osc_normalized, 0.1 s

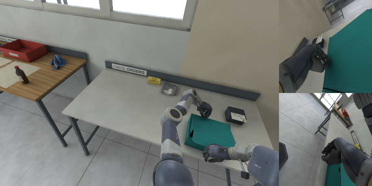R 361 -4 128, 7 10 -99, 9 99 11, 3, tips 15 38 124, 21 56 126, 4 56 126, -12 57 122, -28 58 109. L 685 14 129, -2 -19 -98, -35 92 -17, 2, tips 15 -39 123, 21 -56 126, 4 -56 125, -13 -56 122, -27 -59 109. Base. Camera -106 276 923, 72 22 -66, 32 -95 4

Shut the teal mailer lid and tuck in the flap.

[0.008, 0.008, -0.009, -0.002, -0.005, 0.002, 0.94, 0.000, 0.000, 0.000, 0.000, 0.000, 0.000, 0.000, 0.000, 0.000, 0.000, 0.000, 0.000, 0.000, 0.000, 0.000, 0.000, 0.000, 0.000, 0.000, 0.000, 0.000, 0.91, 0.000, 0.000, 0.000, 0.000, 0.000, 0.000, 0.000, 0.000, 0.000, 0.000, 0.000, 0.000, 0.000, 0.000, 0.000, 0.000, 0.000, 0.000]
